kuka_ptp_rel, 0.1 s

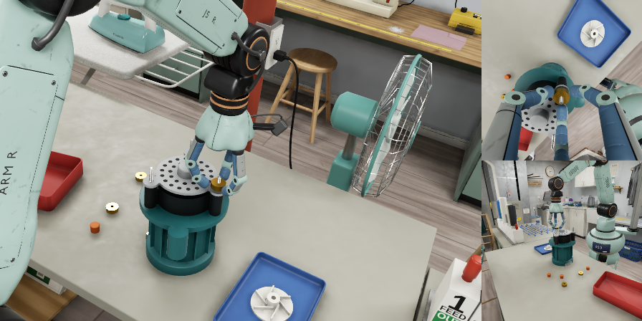R joints 32 11 106 6 55 166, 374 -231 216, 1 -1 -100, -94 35 -1, 30, tips 0 -23 146, 20 11 146, -20 12 146. Torso joints 248. Base. Camera -286 -227 733, 82 -4 -58, 4 -99 13

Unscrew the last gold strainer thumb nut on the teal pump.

PTP_REL {A1 0.06, A2 -0.07, A3 0.08, A4 0.09, A5 -0.05, A6 0.09}
GRIP(30.2)
